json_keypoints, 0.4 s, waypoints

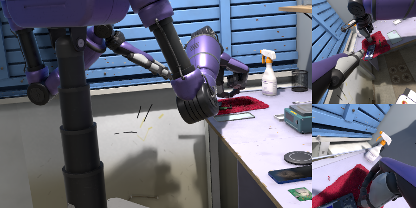R 629 -357 38, 2 3 -100, 92 -40 1, 0, tips 29 72 195, 31 99 198, 12 78 112, -17 74 101, -38 72 92. L 340 -68 109, -5 1 -100, -93 36 5, 52, tips 97 -182 130, 47 -251 169, 8 -268 178, -31 -254 171, -70 -215 149. Camera -1068 -1310 526, 75 62 -25, 62 -78 -7
{"right": {"points": [627.0, -360.1, 158.2, 620.1, -352.9, 38.2, 638.5, -360.8, 38.4], "thumb": [29.4, 71.8, 195.4], "index": [31.0, 99.3, 198.2], "middle": [11.7, 77.9, 112.4], "ring": [-17.3, 73.8, 100.6], "little": [-38.0, 71.9, 91.5]}, "left": {"points": [346.0, -69.4, 229.3, 306.7, -54.7, 111.3, 373.4, -80.4, 107.6], "thumb": [97.2, -181.7, 129.9], "index": [47.0, -250.7, 169.2], "middle": [7.7, -268.3, 178.1], "ring": [-30.7, -253.8, 170.6], "little": [-69.7, -214.7, 149.0]}}

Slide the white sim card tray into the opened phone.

{"right": {"points": [634.6, -349.8, 158.7, 626.6, -342.2, 38.8, 646.4, -344.4, 39.0], "thumb": [29.4, 74.6, 194.2], "index": [31.2, 96.1, 196.8], "middle": [11.7, 78.1, 112.5], "ring": [-17.5, 74.1, 100.0], "little": [-37.3, 71.9, 91.6]}, "left": {"points": [346.2, -69.5, 229.1, 306.8, -54.7, 111.2, 373.7, -80.5, 107.4], "thumb": [97.8, -182.2, 130.0], "index": [47.1, -250.7, 169.1], "middle": [7.6, -268.5, 177.9], "ring": [-31.1, -253.1, 170.7], "little": [-70.3, -215.0, 148.5]}}
